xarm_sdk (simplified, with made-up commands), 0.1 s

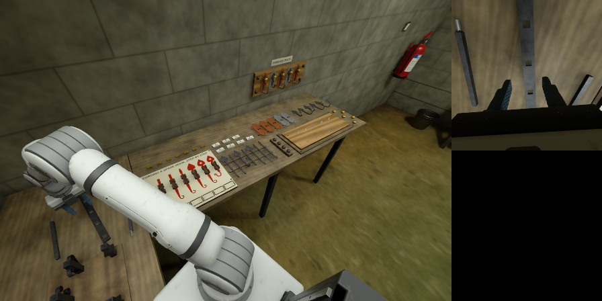R 675 220 81, -1 -1 -100, 0 -100 1, 51. Base. Camera -21 89 774, 48 -53 -70, -74 -67 0
arm.set_servo_cartesian([675.3, 220.4, 81.4, 179.7, 0.6, 0.2])
arm.set_gripper_position(398)
base.move(0.0, 0.0, 0.0)

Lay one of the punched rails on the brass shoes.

arm.set_servo_cartesian([691.6, 213.3, 60.9, 179.8, -0.2, -0.8])
base.move(-0.1, 0.0, 0.0)
